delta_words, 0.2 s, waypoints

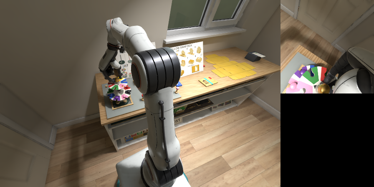R -161 451 575, 29 95 11, -91 31 -28, 18, tips 22 39 177, 22 96 179, 9 61 105, -14 57 94, -30 55 85. Camera 688, 0 72 69, 100 0 0

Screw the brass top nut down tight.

R near 1 tipnear 1 ccw 20 close 7t500505500i500494500m500501499r500500500l500500500
